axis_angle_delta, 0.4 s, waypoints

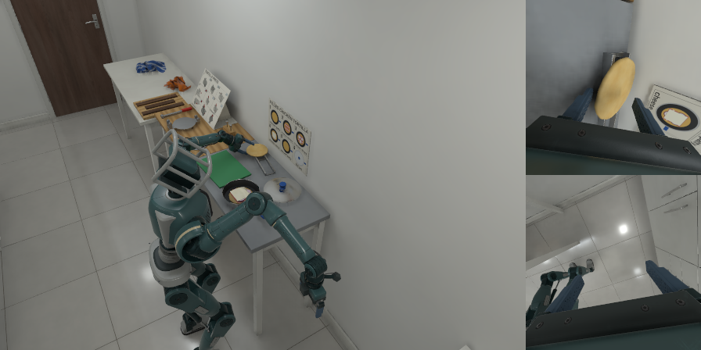R 374 -563 183, 0 0 -100, 0 -100 0, 110. L 585 617 45, 81 -16 -56, 55 -11 83, 70. Base. Camera -102 -1208 1439, 30 71 -64, 92 -39 1

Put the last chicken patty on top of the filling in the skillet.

right position: 0.0 0.1 0.0
left position: 0.8 -0.1 0.1; rotation: 0.92 -0.38 0.11 0.1; gripper: 4.4
base: 0.0 0.0 0.0
